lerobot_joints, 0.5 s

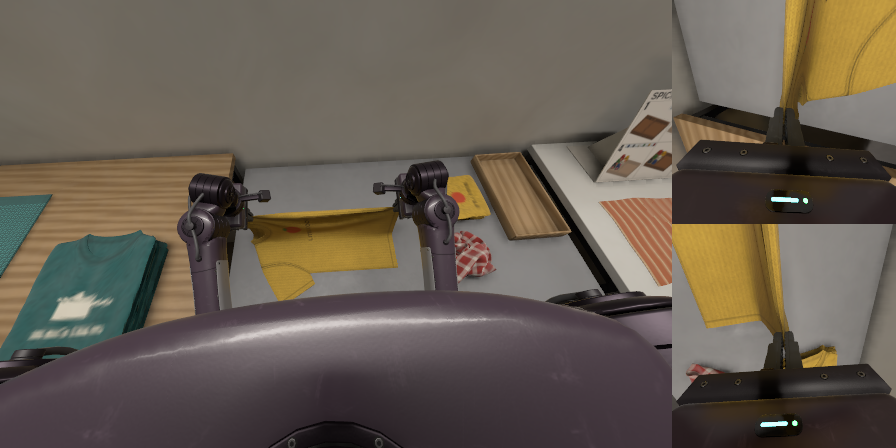R joints -5 -3 3 118 -10 -97 -83, 460 -225 910, 27 0 -96, 96 -3 27, 3. L joints -3 -4 5 116 -19 -98 -77, 470 217 910, 27 0 -96, -96 2 -27, 3. Torso joints 790. Base. Head -6 62. Camera 118 -7 1482, 47 -5 -88, -10 -100 0
{"right_j1.pos": -5.2, "right_j2.pos": -2.9, "right_j3.pos": 3.5, "right_j4.pos": 118.3, "right_j5.pos": -9.9, "right_j6.pos": -97.4, "right_j7.pos": -82.8, "right_grip.pos": 3, "left_j1.pos": -2.9, "left_j2.pos": -4.0, "left_j3.pos": 4.5, "left_j4.pos": 116.1, "left_j5.pos": -19.5, "left_j6.pos": -97.6, "left_j7.pos": -77.4, "left_grip.pos": 3, "t1.pos": 790.3, "forward.pos": 0.0, "left.pos": 0.0, "turn_left.pos": 0.0, "pan.pos": -5.6, "tilt.pos": 61.9}

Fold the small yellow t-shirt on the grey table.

{"right_j1.pos": 3.0, "right_j2.pos": -1.7, "right_j3.pos": 3.2, "right_j4.pos": 104.3, "right_j5.pos": -9.7, "right_j6.pos": -96.3, "right_j7.pos": -82.4, "right_grip.pos": 0, "left_j1.pos": 5.2, "left_j2.pos": -2.4, "left_j3.pos": 3.8, "left_j4.pos": 102.1, "left_j5.pos": -18.6, "left_j6.pos": -96.4, "left_j7.pos": -76.6, "left_grip.pos": 1, "t1.pos": 790.4, "forward.pos": 0.1, "left.pos": 0.1, "turn_left.pos": 0.0, "pan.pos": -5.6, "tilt.pos": 61.9}
